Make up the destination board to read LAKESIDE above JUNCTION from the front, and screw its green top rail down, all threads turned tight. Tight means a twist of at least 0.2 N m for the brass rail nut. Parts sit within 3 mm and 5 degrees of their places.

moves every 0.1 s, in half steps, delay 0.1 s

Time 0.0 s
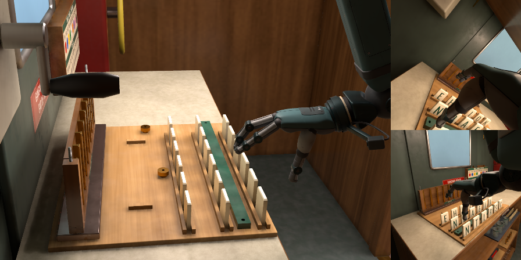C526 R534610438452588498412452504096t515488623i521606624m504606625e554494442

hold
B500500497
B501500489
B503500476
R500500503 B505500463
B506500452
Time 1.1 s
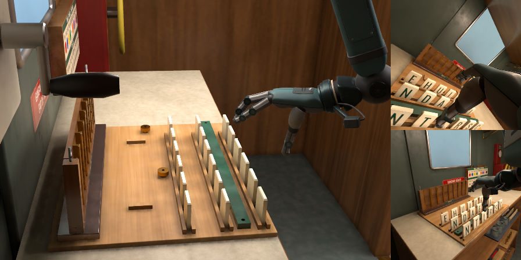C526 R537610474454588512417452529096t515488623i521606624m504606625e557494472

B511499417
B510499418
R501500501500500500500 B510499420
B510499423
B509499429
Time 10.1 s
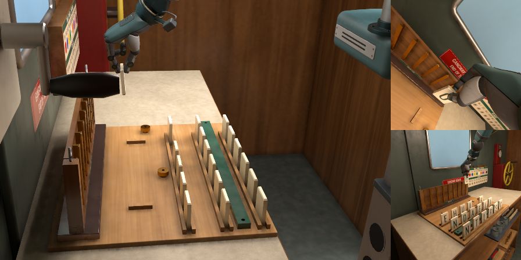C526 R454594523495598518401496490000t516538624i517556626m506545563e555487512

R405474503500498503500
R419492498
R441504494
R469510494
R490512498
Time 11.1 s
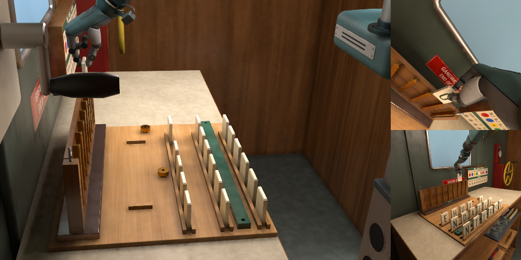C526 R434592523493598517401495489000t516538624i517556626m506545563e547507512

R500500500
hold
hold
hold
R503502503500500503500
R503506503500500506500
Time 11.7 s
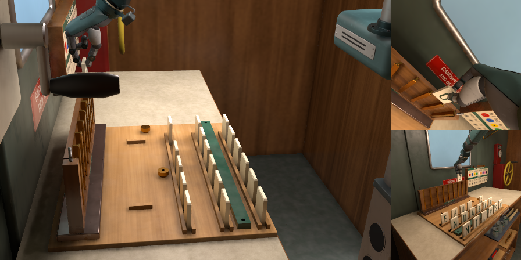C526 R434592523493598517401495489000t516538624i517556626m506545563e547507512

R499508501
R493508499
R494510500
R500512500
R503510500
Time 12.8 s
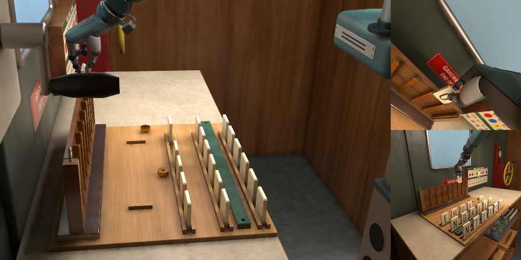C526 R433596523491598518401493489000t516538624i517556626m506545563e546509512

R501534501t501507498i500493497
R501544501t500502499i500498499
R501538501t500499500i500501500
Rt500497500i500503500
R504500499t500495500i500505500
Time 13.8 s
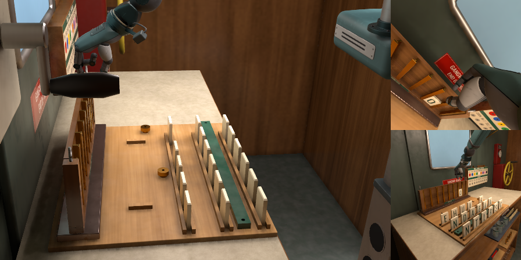C526 R444600516490598517401492486011t515529624i515565626m507544570e549499509

R591508433497492497500m500500502
R590520434494496494500m500500502
R588528436492500494500m500500502
R588532436489502494500m500500502
R587534434489502494500m500500502
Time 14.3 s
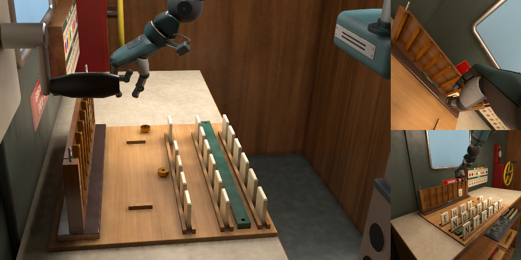C526 R467605500492599512401494484011t515529624i515565626m507544573e555486502

R587534434489502494500
R587536434490500493500
R587534434490500493500
R587534434490498496500
R587534434490498496500
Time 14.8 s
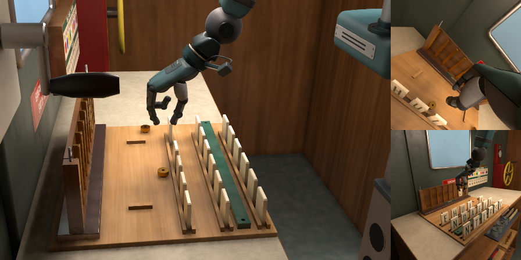C526 R487613485496600504401497485011t515529624i515565626m507544574e557483496

R588536436489498494500
R587534434489498494500
R584532437490496496500
R566526450493496496500
R544518465494498497500
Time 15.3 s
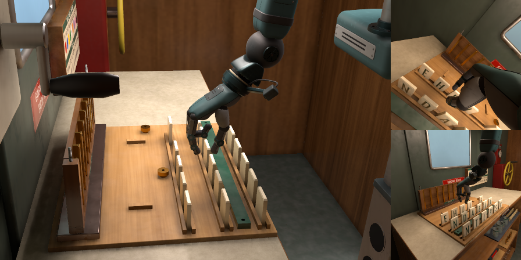C526 R510622468500600495402499482011t515529624i515565626m507544574e558484485

R524510479
R511504489
R506502494
hold
hold
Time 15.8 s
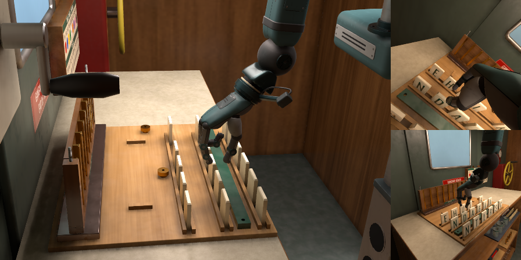C526 R514623465501600493402500482011t515529624i515565626m507544574e558485483

R501500499500500500500
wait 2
R500522500
R500544500t500504500i500495500
R500556500
R499548501t500504500i501494500
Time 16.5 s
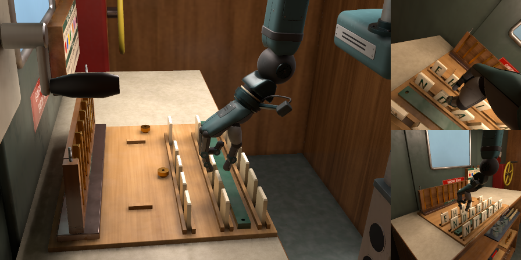C526 R514629465501600493402500482008t515530624i515563626m507544574e556489482

R500530500t500504500i501494500
Rt500504500i501494500
Ri501494500
Rt500504500i501494500
Rt500502500i500497499
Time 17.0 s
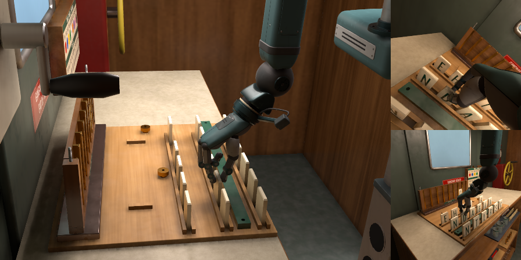C526 R514634465501600493402500482000t515535624i516556626m507544574e553495481

Rt500506498i500494497m500500498
R501496501t501509497i501491496m500500497
R500478500m500500497
R500454500t501510497i502490497m500500497
R500426500m500500497
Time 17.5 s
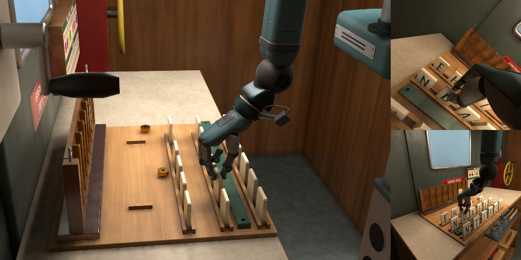C526 R514630465501600493402500482000t515536624i516554626m507544571e555491482

R500412500m500500497
R500424500m500500497
R500448500
R500472500m500500497
R500486500
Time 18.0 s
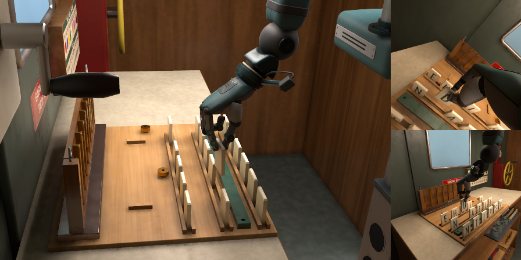C526 R514615465501600493402499482000t515536624i517554626m507544567e563478484

R501494499m500500497
R501496499
hold
Rm500501499
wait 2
B503500500
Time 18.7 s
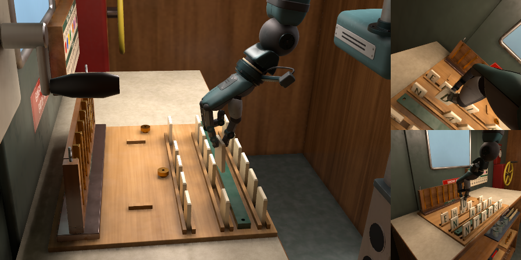C526 R514613465501600493402500482000t515536624i517554626m507545563e564476484

B511500500
B524500500
R500500506 B537500501
B548500501
B556500501
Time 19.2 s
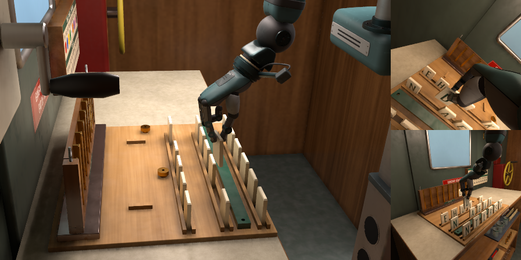C526 R512613473501600493402500482000t515536624i517554626m507545563e563476493

B563500501
B567500501
B569500501
Rt503510497i501491497 B567500501
B562500501
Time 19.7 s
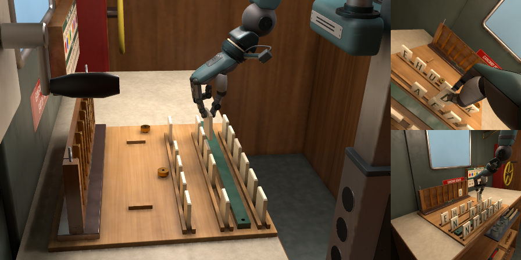C526 R508613505501600493402500482000t515536624i517554626m507545563e558476524

B556500501
B547500501
B536500500
B524500500
hold
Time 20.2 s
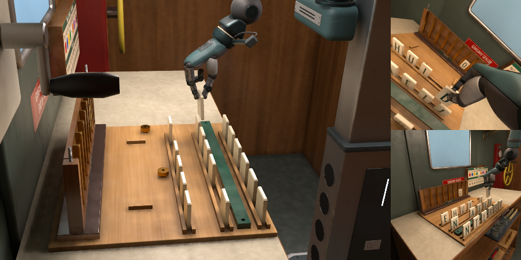C526 R504613532501600493402500481000t516536624i517554626m507545563e554476550

hold
hold
R482490496 B501500500
R458480497500502500500
R431468492499502501500
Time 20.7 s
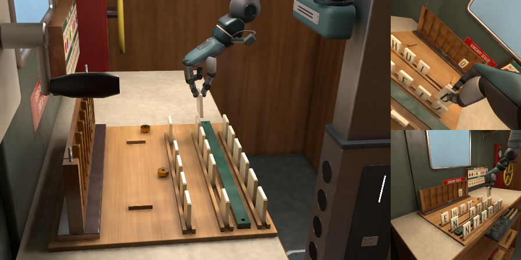C526 R501612533501600493402500481000t516536624i517554626m507545563e554476554

R415462488
R407456485500502503500
R404456488
R405456489499502501500
R404456488500502503500
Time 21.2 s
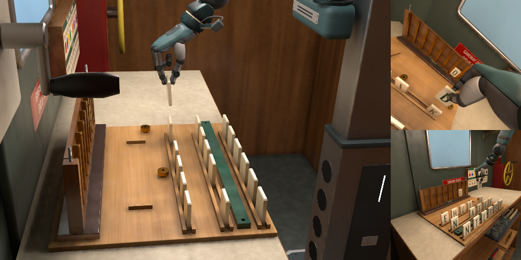C526 R479602530500600493401499483000t516536624i517554626m507545563e553477555

R405456486500502503500t500509497
R405456486500502503500
R404458488
R403460486500502503500
R403474486
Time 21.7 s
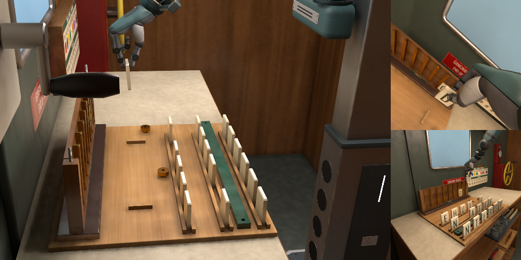C526 R456592527499600493401498484000t515536624i517554626m507545563e549482555

R407488488500502503500
R422498489
R445504492
R472510497
R492514500
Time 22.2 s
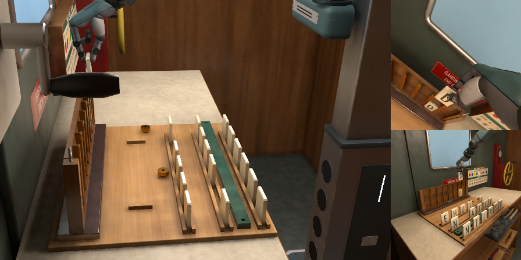C526 R435589524498600493401497485000t515536624i517554626m507545563e541498554

R499510501
R500506500
R500504500
hold
hold
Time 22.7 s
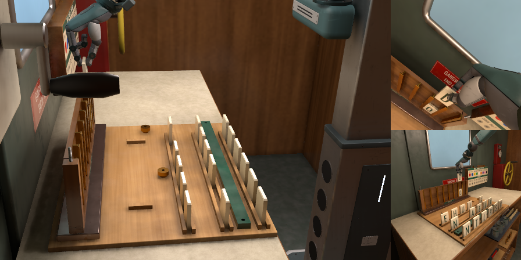C526 R434592524498600493401497485000t515536624i517554626m507545563e540501553

hold
hold
R503502503499502504500
R504506504497502508500
R500508503
R494510500t502509497
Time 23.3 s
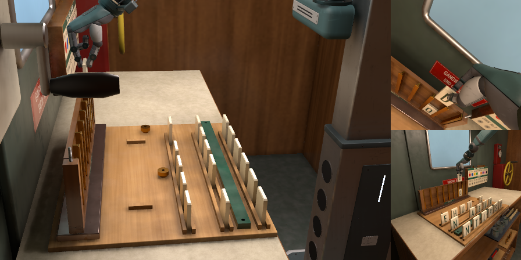C526 R434593524494599492401493486000t515536624i517554626m507545563e540500554

R494512500
R499512501
R501508501
R503506500
hold
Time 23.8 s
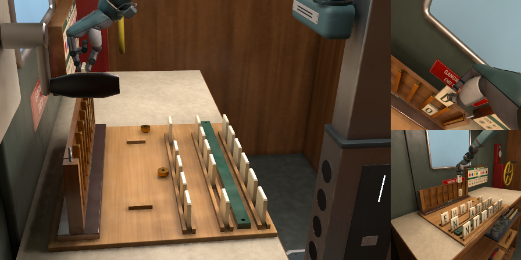C526 R433596524494599492401493486000t516536624i517554626m507545563e539502554

R500504500
hold
hold
hold
R501514499
R501532499t501507498i501493497
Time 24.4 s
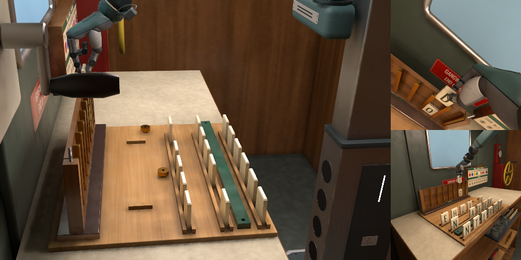C526 R433596524494599492401493486000t516536624i517554626m507545563e539503554

R503544500t500502499i500497499
R501538501t500499500i500501500
R501522501t500497500i500503500
R503502500t500495500i500505500
R516480502t500491500i499511499m500500502
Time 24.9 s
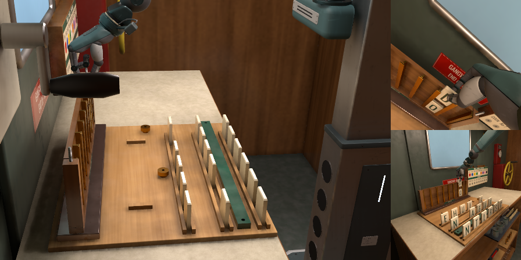C526 R434605524494599492401493486001t516534624i516556626m507545563e538508553

R535468505t500495500i499509499m500499507
R568472512t500498500i499505500m500499505
R599488518m500497505
R613506521499500499500m500499504
R614522520499502496500
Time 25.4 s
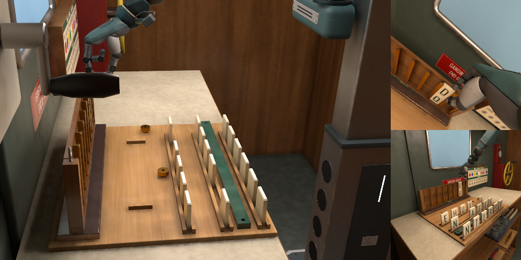C526 R449600527493599491401492486011t516528624i515566626m507542570e545489554

R610532518
R610536518499502496500m499501502
R610538518499502496500
R610538518500502494500m500501502
R610538518500500494500
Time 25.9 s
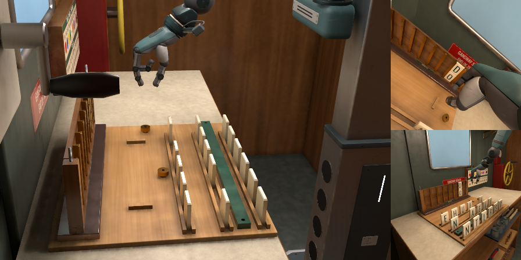C526 R477608532496599490401494488011t516529624i515565626m506543573e550481555

R610538518500500494500
R610538518499502496500
R607536518499502496500
R607536518499502496500
R602536518499502496500
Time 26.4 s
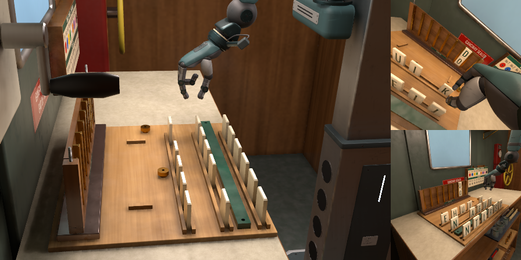C526 R503617537499599489401497489011t516529624i515565626m507544574e551480554

R582530515
R556520509500500497500
R531510503
R516506502
R506502500
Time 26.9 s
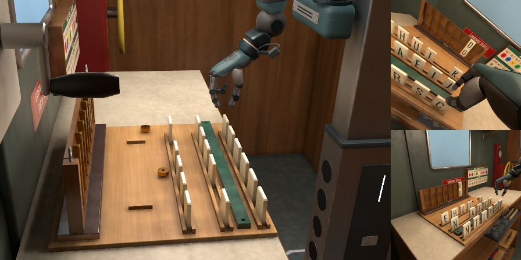C526 R521623540501599488401499489011t516529624i515565626m507544574e548483553

R503500500
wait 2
R500500500
hold
R500504500
R499522501499502499500
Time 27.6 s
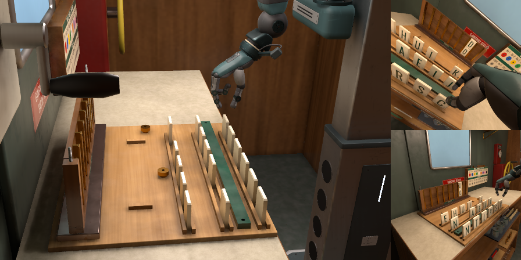C526 R522623540501599488401500489011t516529624i515565626m507544574e548484553

R497544503499504499500t499504500i500494500
R497554503
R499550501t500504500i501494500
R500530500t500504500i501493500
R503512500t500504500i501494500
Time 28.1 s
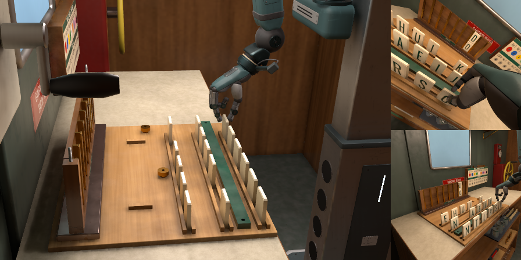C526 R521634540502599487400500491003t515533624i516558626m507544574e543495552

Rt500504500i501493499
Rt500504500i501494499
Rt500503499
Rt501507497i501492497m500500497
R500496500t501509497i501490496
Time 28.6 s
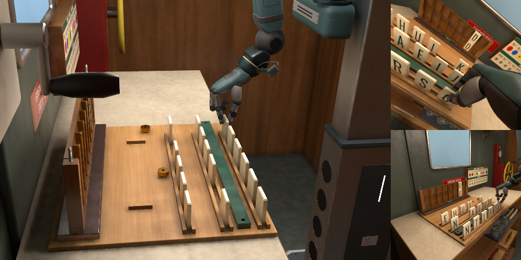C526 R522635540501599487400500491000t515535624i517554626m507544574e543495552

R500478500i501491496m500500497
R500454500t501511497i502490497m500500497
R500426500m500500497
R500412500t501510497m500500497
R500424500
